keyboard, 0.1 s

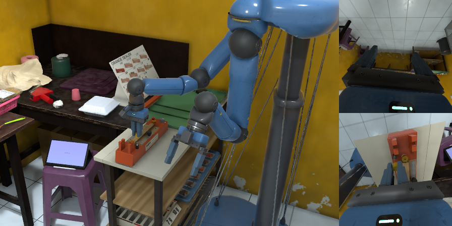R -130 794 1378, 0 100 1, -91 -1 42, 15. L 50 674 959, -35 83 -44, 78 0 -62, 94. Base. Camera 932, 1 45 89, 100 -2 0

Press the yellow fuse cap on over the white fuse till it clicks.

R> f3 s1 x15
